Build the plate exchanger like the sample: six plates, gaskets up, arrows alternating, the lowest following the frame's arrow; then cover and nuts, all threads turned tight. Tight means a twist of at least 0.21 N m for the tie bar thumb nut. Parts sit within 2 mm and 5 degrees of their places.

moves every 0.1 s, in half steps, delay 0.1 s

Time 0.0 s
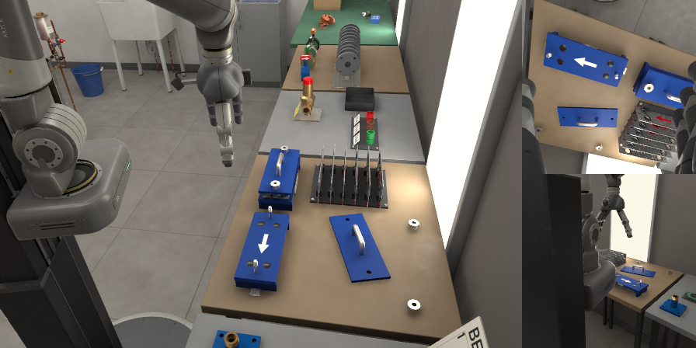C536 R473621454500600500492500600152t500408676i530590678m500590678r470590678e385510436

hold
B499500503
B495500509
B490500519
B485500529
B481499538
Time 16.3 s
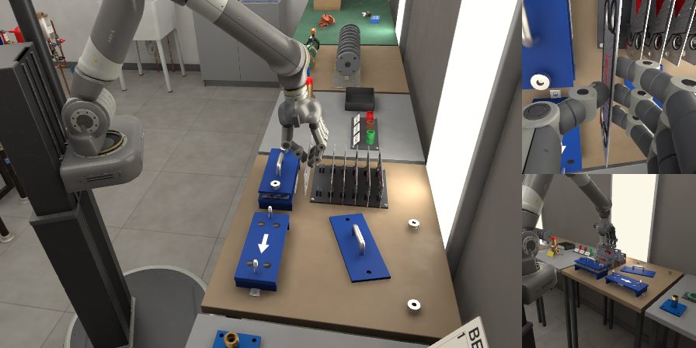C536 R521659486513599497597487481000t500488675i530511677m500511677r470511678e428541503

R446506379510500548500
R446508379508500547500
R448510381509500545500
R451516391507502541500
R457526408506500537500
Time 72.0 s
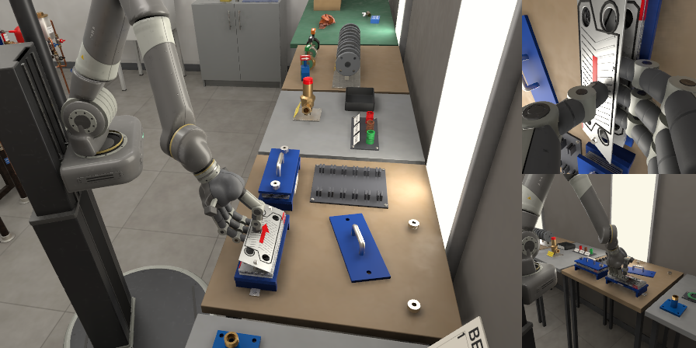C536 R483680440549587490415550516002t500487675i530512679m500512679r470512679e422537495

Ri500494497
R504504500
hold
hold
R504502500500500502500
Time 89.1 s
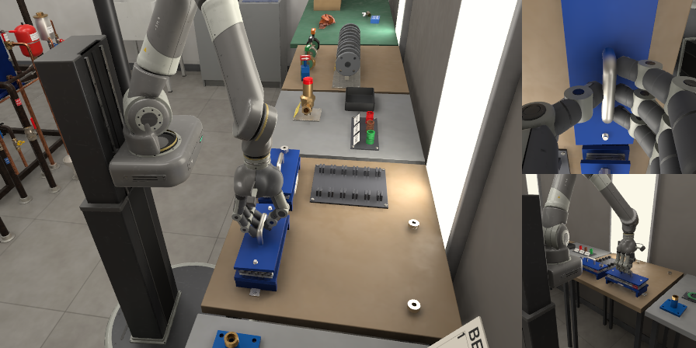C536 R490674439500600500402500521007t500484675i530514678m500514678r470515678e459536502

R500504502
hold
R502504502
hold
hold
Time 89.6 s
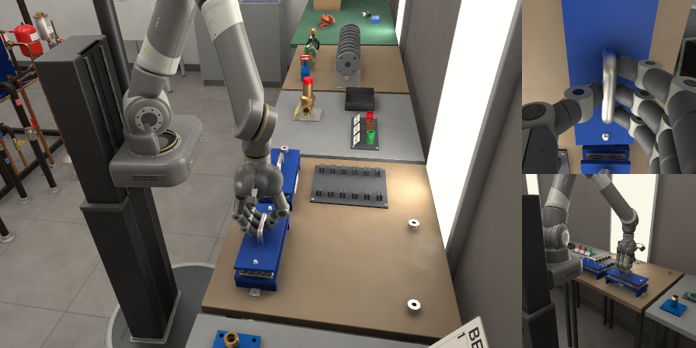C536 R490674439500600500402500521007t500484675i530514678m500514678r470515678e459536502

R500500502
R500494500
hold
R504496502
hold
R502496504t500525488m500485493r500485493
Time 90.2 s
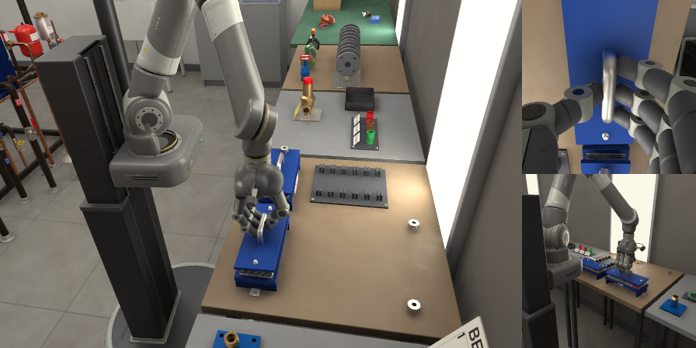C536 R490674439500600500402500521007t500484675i530514678m500514678r470515678e459536503

R501496506
R499498508
R497498506
R497498506
R498498504
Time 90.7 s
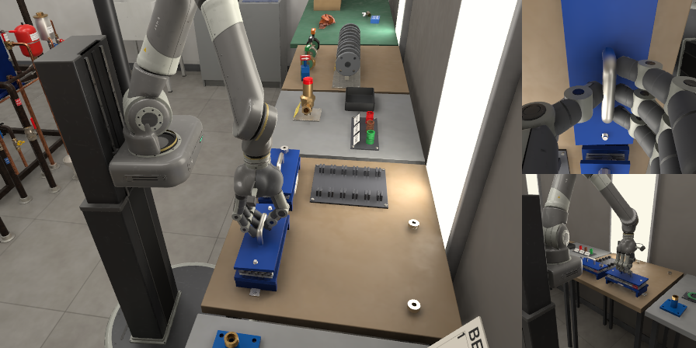C536 R490674439500600499402500521007t500484675i530514678m500514678r470514677e458536503

R498498502
R500500500
hold
R500502502
R502506504
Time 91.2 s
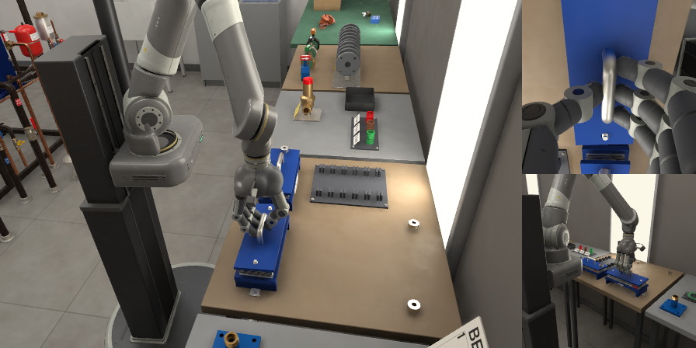C536 R490674439500600500402500521007t500484675i530514678m500514678r470514677e459536502

hold
hold
R500498502
R500494500e495500491
R502494500e497500492
R504494500e500502496
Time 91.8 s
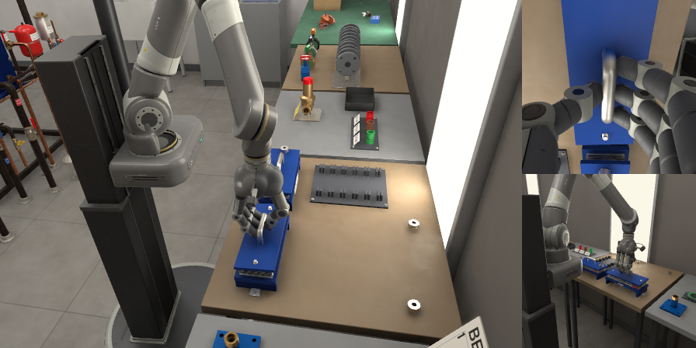C536 R490674439500600500402500521007t500484675i530514678m500514677r470514677e458536502

R503496504e500504498
R503496506e498502502
R499496508e494500497
R499496510e494500499
R497498510e494500497
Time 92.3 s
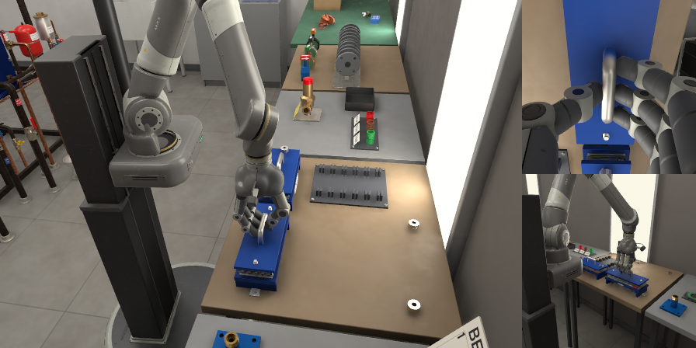C536 R490674439500600500402500521007t500483675i530514678m500514677r470514677e458536502

R495498507e495500495
R495498505e497502494
R498498502e501504494
R500498500e505506495
R500500500e507506495
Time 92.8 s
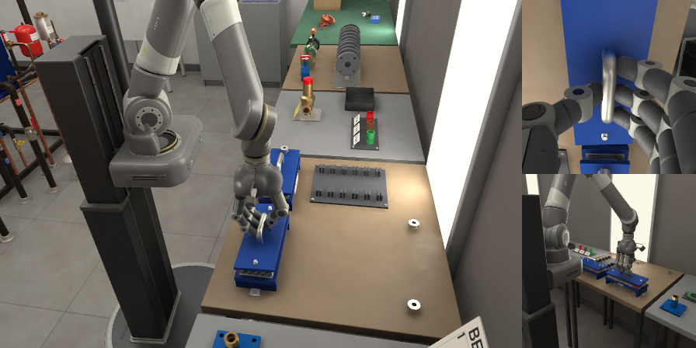C536 R490674439500600500402500521007t500483675i530514678m500514677r470514677e458535502

R502502502e505506495
R502504504
hold
hold
R502500502
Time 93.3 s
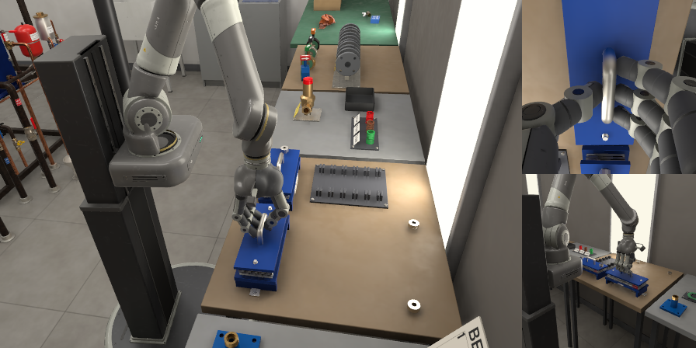C536 R490674439500600499402500521007t500483675i530514678m500514677r470514677e458535502

R502494502
R502494502
R504496502
R503496504
hold
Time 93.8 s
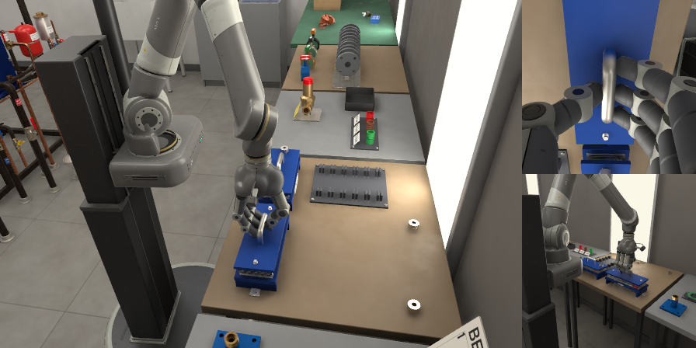C536 R490674439500600500402500521007t500483675i530514678m500514677r470514677e458536502

R501496506
R499498508
hold
R499498506
hold
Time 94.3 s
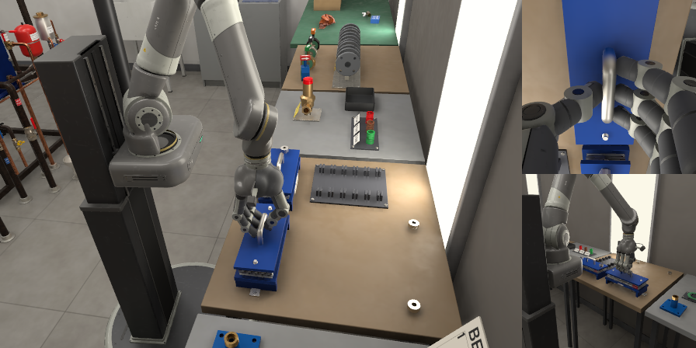C536 R490674439500600499402500521007t500483675i530514678m500514677r470514677e458535502

R500498504
R500500502
R502500502
R502502504
R502506504
hold
Rr500486495
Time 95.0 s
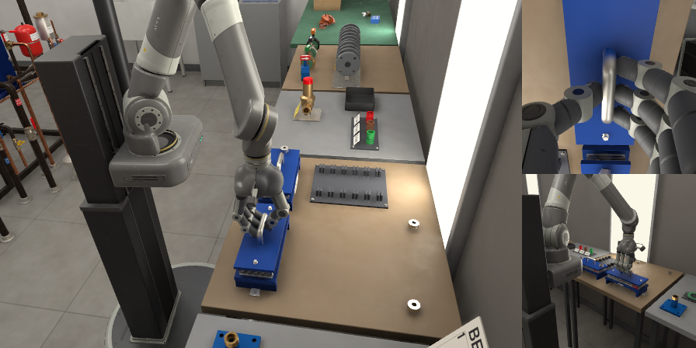C536 R490674439500600499402500521007t500483675i530514678m500514677r470514677e458536502

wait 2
R502504504
R502502504
R502498504
R500496504
R500492504500498498500
R502488502
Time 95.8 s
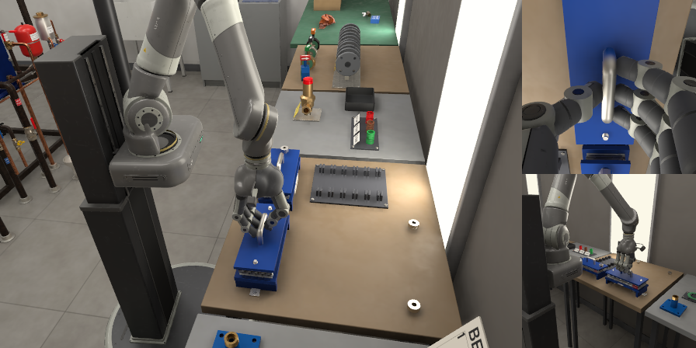C536 R490674439500600500402500521007t500483675i530514678m500514677r470514677e458535502

R502488502
R502488502500500500500
hold
hold
hold
hold
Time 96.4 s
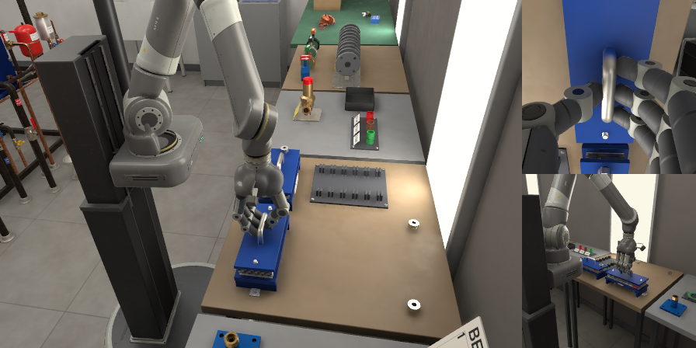C536 R490674439500600500402500520007t500483675i530514678m500514677r470514678e457535502

R500488500
hold
hold
hold
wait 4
R500494500
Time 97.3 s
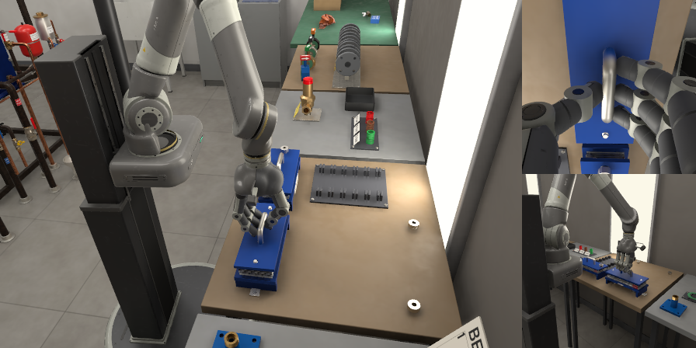C536 R490673439500600500402500520007t500483675i530514678m500514677r470514678e457535502

R500496500
R500498500
R500498500
R500500502
hold
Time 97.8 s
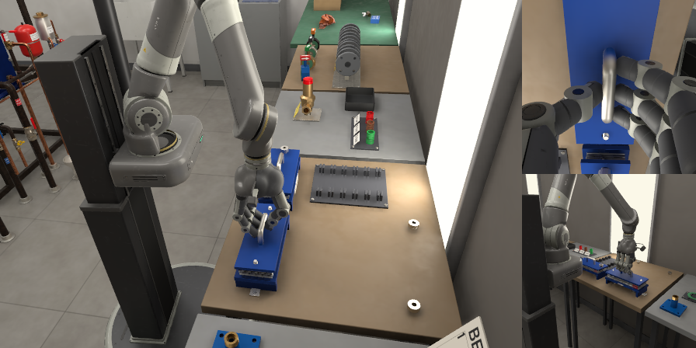C536 R490674439500600500402500520007t500483675i530514678m500514677r470514678e458535502

R498502502
hold
hold
hold
R500496500
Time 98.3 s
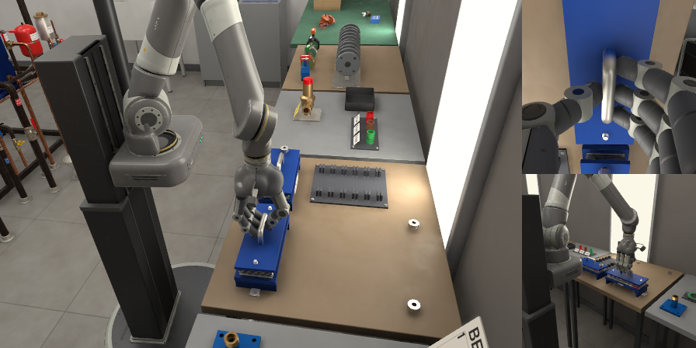C536 R490674439500600500402500520007t500483675i530514678m500514677r470514677e458535502

R500492500
hold
R498492500
hold
R498494500
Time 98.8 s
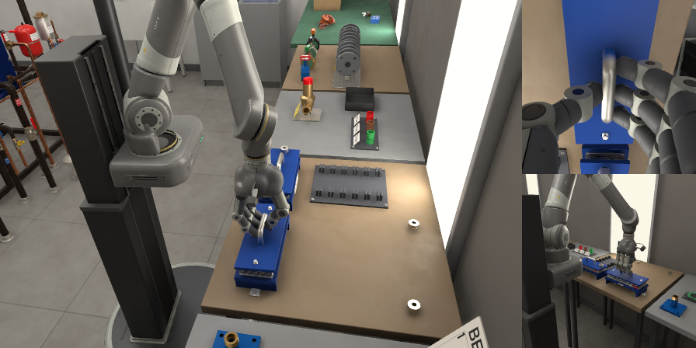C536 R490674439500600500402500520007t500483675i530514678m500514677r470514678e458535502

hold
hold
R498494500
hold
R498496500
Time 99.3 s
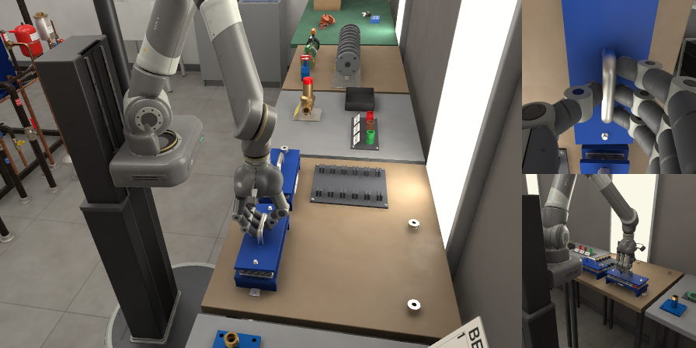C536 R490674439500600500402500520007t500483675i530514678m500514677r470514678e458535502

hold
hold
hold
hold
R500492500
R500494500
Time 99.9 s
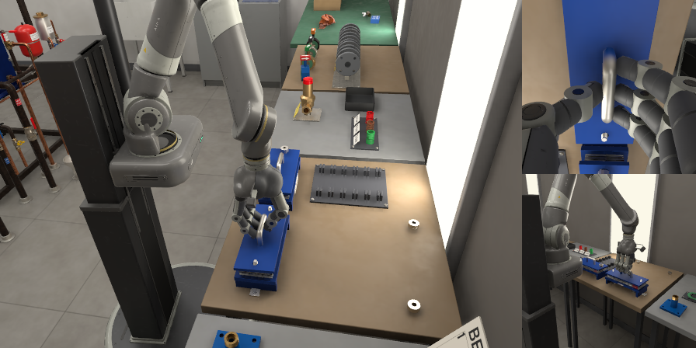C536 R490675439500600500402500520007t500483675i530514678m500514677r470514678e458535501

R502496500
hold
R500494502
hold
hold
R500502500t500514494i500492497m500493497r500493497
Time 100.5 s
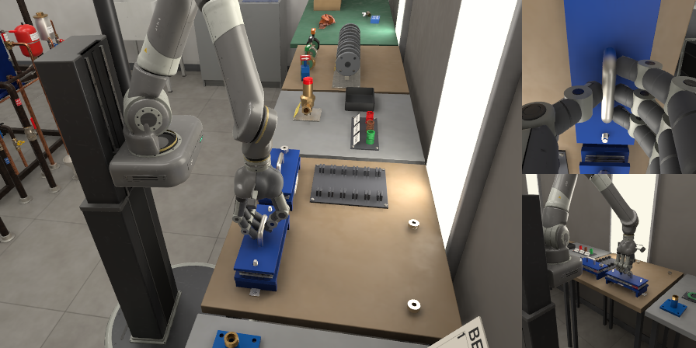C536 R490676439500600500402500520008t500483676i530514678m500514677r470514678e459536501

Rt500501500i500499500m500499500r500499500
Rt500498500i500502500m500502500r500502500
Rt500497500i500503500m500503500r500503500
Rt500497500i500504500m500504500r500504500
Rt500497500i500503500
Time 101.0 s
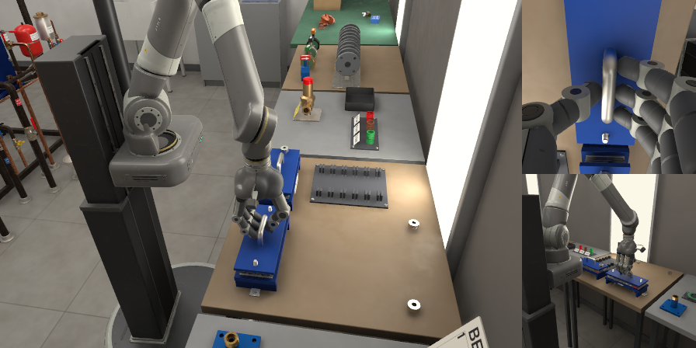C536 R490676439500600500402500520013t500480676i530517679m500516678r470517678e459536501

Ri500504500
R498500500m500502500r500501500
Rr500501500
hold
R500494500t500492500i500507499m500508500r500508500
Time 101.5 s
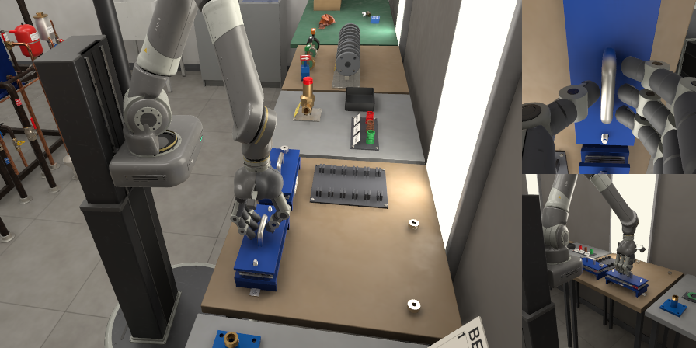C536 R490676439500600500402500520019t500478676i530521679m500520678r470520678e459536501

R500484500t500489500i500510499m500511500r500511500
R506472503500494500500t500491500i500508500m500509500r500509500
R518458504500486500500
R539454507500468500500
R567460510498446500500
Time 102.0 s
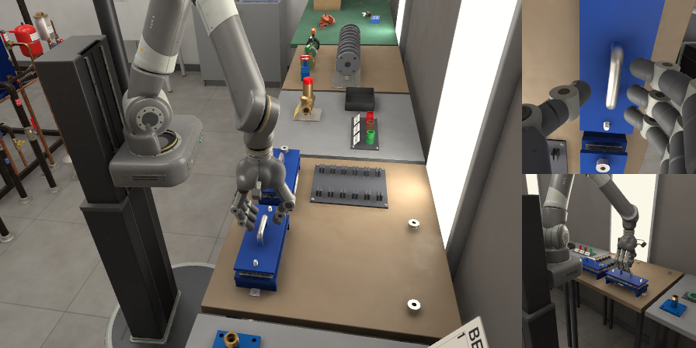C536 R493668440501600500401501512039t500468676i530530678m500530678r470530678e454534502

R595470514498426500500
R615482518498408500500
R624490521498400498500
R628490522496398498500
R628492522496396498500
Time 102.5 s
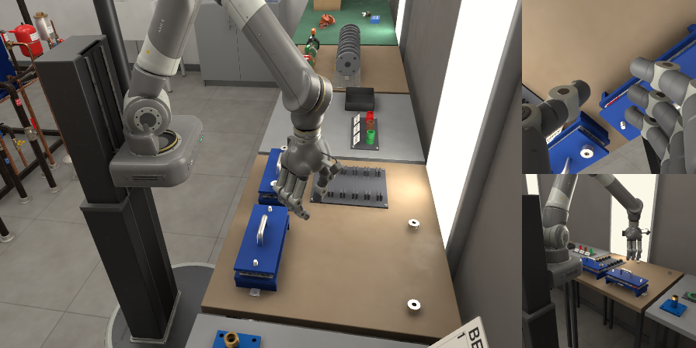C536 R522662444502600498424500435040t500467676i530530678m500531678r470530678e460536501

R628496522496396498500
R629502520496396498500
R629504520494396497500
R629510520494398497500
R628516522494398499500
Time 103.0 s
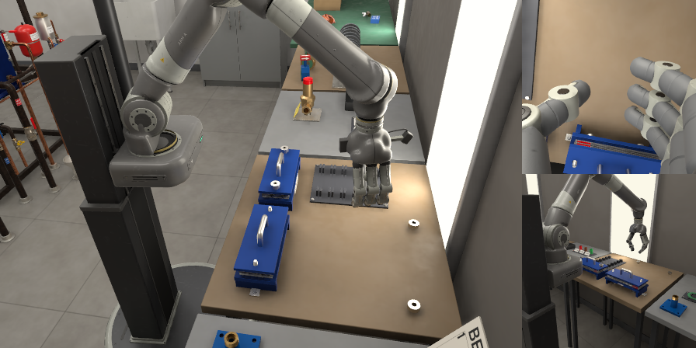C536 R558662450504600497515496401040t500467676i530530678m500531678r470530678e476547496

R623528519494402499500
R615542518494410497500
R593554513494426497500
R565562510496446498500
R538560505498468498500
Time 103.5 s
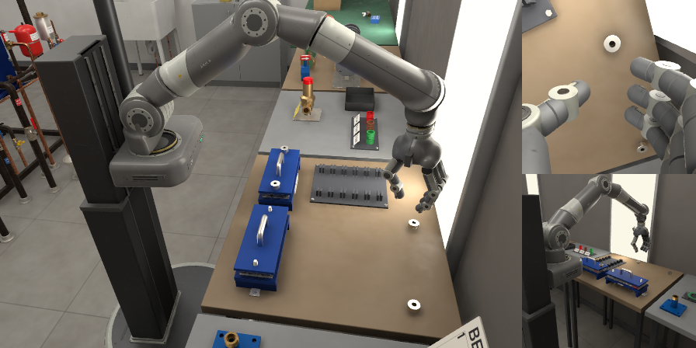C536 R588673455506600496583493444040t500467676i530530678m500531678r470531678e495567488

R516548500
R504528498
R500510500500500498500
hold
hold
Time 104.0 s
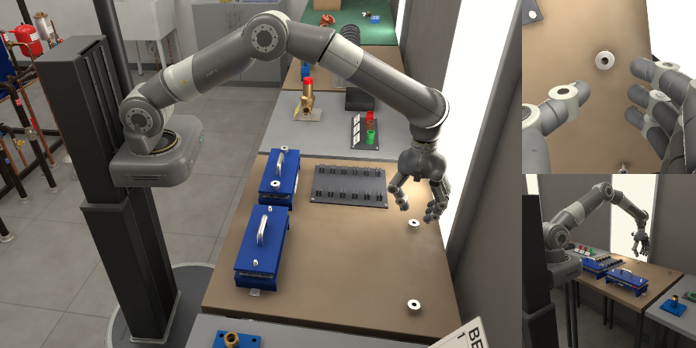C536 R592681456507600496588492453040t500467676i530530678m500531678r470530678e500575486

hold
R500506502
R502514504
R505526511
R506536513
R506544513
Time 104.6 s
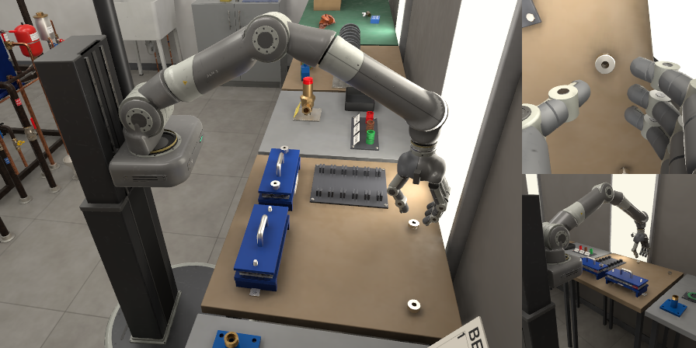C536 R592685457507600496588492453040t500467676i530530678m500531678r470530678e501576487

R505546511
R503540508
R502530504498500498500
R500520500
R498512500
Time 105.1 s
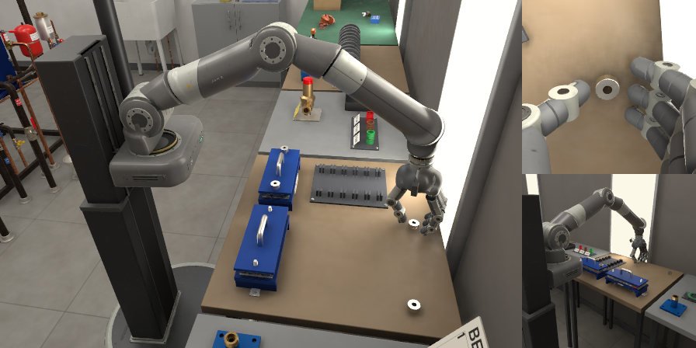C536 R593696459507600496588492453040t500467676i530530678m500531678r470530678e504582487

hold
R500506500
Rt500504500i500495500m500496500r500496500
Rt500512500i500488500m500488500r500488500
Ri500488500r500488500
Rt500502500i500498500m500499500r500499500
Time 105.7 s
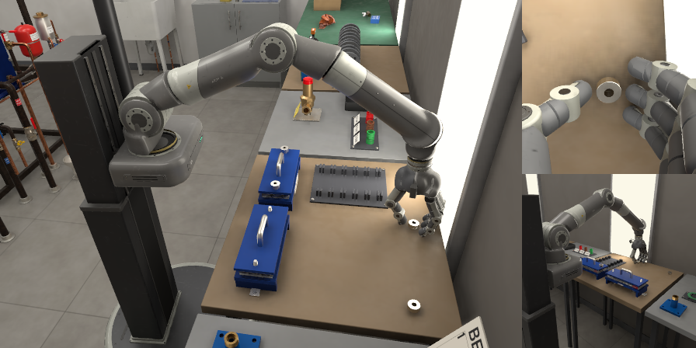C536 R593697459507600496588492453032t500471676i530525678m500526678r470526678e504583487

Rt500505498i500498499m500498499r500499499
Rt500510496i500497498m500494498r500497498
Rt500513495i500494497m500492497r500494497
Rt500510496r500496498
Rt500510497i500496499m500489497r500496499
